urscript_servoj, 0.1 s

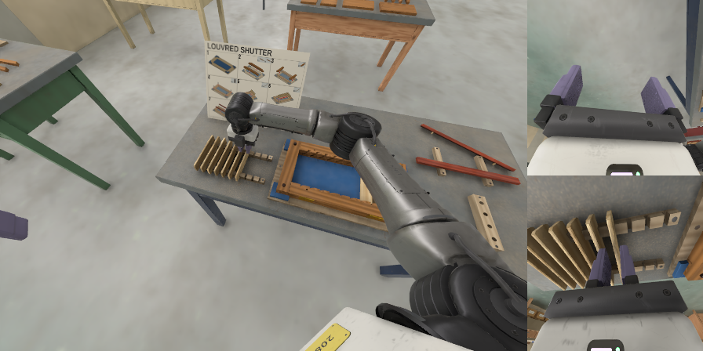R joints 75 34 -77 80 -103 92 94, 613 -212 63, 0 0 -100, -76 -65 0, 18. L joints 117 56 -103 102 107 -97 45, 501 323 290, 0 0 -100, 0 -100 0, 94. Torso joints 307. Base. Head -33 60. Camera 216 -36 588, 42 -27 -87, -55 -84 0
servoj([1.3016, 0.5875, -1.3431, 1.3888, -1.8060, 1.6069, 1.6351]) # right
rq_move(206) # right
servoj([2.0485, 0.9799, -1.7949, 1.7716, 1.8645, -1.6925, 0.7816]) # left
rq_move(0) # left
set_torso([0.307])
set_base([0.000, 0.000, 0.0000])
set_head([-0.5767, 1.0457])

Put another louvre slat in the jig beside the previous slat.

servoj([1.2902, 0.5864, -1.3468, 1.3847, -1.8136, 1.5936, 1.6328]) # right
set_base([0.000, 0.000, -0.0003])
